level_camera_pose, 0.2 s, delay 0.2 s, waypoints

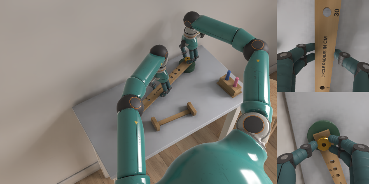R 190 1072 1000, 1 100 0, 53 -1 -85, 20, tips 0 -19 145, 12 18 146, -12 19 146. L 45 1098 824, 1 100 -4, -75 4 66, 32, tips 0 28 145, 12 -21 146, -12 -21 146. Base. Camera 1138, -4 80 60, 100 5 0
R548768500501600500553499415020t500500500i500500500m500500500 L511775456501600496425504566032t500500500i500500500m500500500 B500500500

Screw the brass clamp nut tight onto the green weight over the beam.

R548768500500600499488499401006t500512495i500491497m500492497 L511775456501600497425503566018t500481494i500515495m500515495
